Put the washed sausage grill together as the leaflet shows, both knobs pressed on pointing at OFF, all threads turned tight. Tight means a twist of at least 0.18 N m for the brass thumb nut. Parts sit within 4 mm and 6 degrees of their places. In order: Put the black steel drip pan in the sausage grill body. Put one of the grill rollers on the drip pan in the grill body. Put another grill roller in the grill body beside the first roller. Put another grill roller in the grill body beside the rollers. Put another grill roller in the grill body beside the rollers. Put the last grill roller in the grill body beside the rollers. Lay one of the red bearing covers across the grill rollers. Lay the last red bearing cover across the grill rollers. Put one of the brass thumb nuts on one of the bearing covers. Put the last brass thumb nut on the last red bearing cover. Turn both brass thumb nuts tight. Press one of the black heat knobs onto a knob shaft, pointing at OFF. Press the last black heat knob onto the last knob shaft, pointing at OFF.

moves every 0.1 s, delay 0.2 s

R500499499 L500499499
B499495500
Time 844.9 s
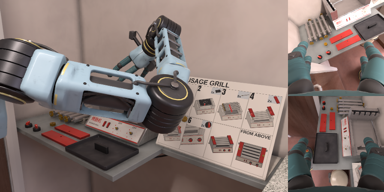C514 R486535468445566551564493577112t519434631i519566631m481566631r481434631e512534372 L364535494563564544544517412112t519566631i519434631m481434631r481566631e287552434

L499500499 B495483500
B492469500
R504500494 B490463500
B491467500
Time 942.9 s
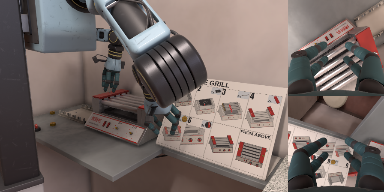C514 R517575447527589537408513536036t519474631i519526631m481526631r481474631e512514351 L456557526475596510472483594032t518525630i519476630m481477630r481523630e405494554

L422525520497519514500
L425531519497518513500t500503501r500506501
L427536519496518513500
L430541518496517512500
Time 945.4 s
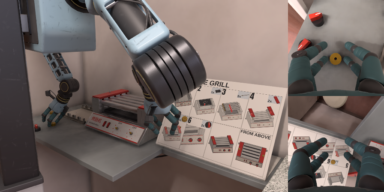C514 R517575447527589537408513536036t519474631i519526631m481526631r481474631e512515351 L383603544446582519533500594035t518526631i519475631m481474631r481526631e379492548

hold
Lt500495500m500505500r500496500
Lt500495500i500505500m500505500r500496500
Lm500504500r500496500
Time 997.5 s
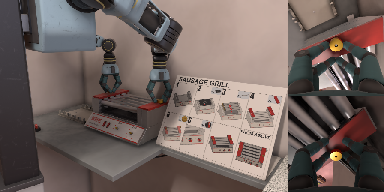C514 R515570521500600500598500522029t519477631i519522631m481522632r481478631e514501445 L457569563500600500586500551026t519522631i519479631m481492627r481508627e386486553

R491499489500423500500e510496494 L505499509500429500500t500499500m500491502r500510502e508502502
R493499488500422500500e512495493 L503499510500428500500t500499500m500489503r500511503
R496499486500422500500e513494492 L501499509500428500500t500501501i500499500m500491503r500510503
R498500486499422500500 L499499510501428500500t500501500m500494502
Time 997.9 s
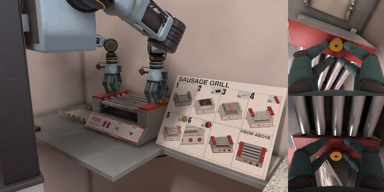C514 R512570519500600500549500587033t519476631i519524631m481524631r481476631e517501443 L459569566500600500526500597029t518523631i519477631m481486628r481514628e388487553

R501499486499422500500 L496499509501429500500m500496501r500504501
R503499487499426500500t500505500i500495500m500495500r500504500 L494499508501432500500t500495500i500505500m500502501r500498501
R503499490500445500500 L494499505500449500500t500490497i500515495m500513496r500487496
R503499493500467500500t500505500i500495500r500504500 L497499502500469500500t500496500i500504500m500503500r500496500
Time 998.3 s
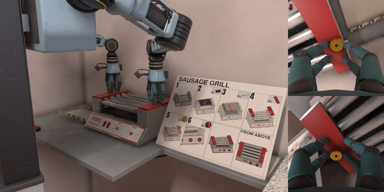C514 R512570515500600500463500593033t519476631i519524631m481524631r481476631e521499440 L458569569500600500447500585030t518523631i519477631m481478631r481522631e388488553

Rt500504500i500496500m500496500r500504500 L499499500500486500500t500492497i500513495m500512495r500488496
Rt500508497i500488496m500488496r500511496 Lt500482493i500526488m500521490r500479490
Rt500516493i500475488m500474488r500525489 Lt500477490i500533483m500528485r500473485
Rt500520490i500469483m500466482r500532483 Lt500480491i500529485m500518490r500482490
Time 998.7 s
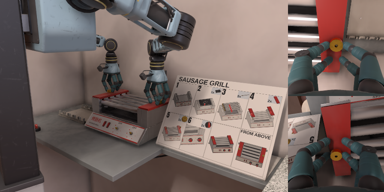C514 R512570513500600500430500572021t519482631i519519631m481521631r481480631e524498438 L457569571500600500420500560023t518520631i519481631m481488628r481513629e387487553

R500499498500500500500t500511494i500481490m500472486r500527487 Lt500482493i500527488m500512494r500488494
Rt500490504i500514506m500498500r500501501 Lt500484494i500523490m500509496r500491496
Rt500489505i500516507m500498501 Lt500486496i500521492m500506498r500493498
R499499500500513500500i500515506r500501501 L501498496500512500500t500488496i500519493m500504498r500495498
